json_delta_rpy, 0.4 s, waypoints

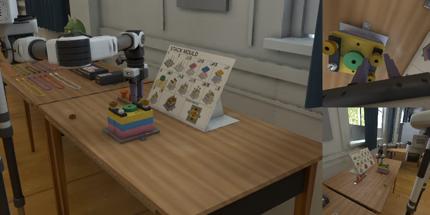R 643 -35 128, 1 0 -100, 65 76 0, 37. Base. Camera 384 -1382 564, 24 91 -33, 96 -26 -2

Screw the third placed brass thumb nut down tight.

{"arm": {"position": {"x": -0.2, "y": 0.9, "z": 0.0}, "rotation": {"roll": -0.1, "pitch": 0.4, "yaw": 48.7}}, "base": {"forward": 0.1, "left": 0.0, "turn_left": 0.0}}
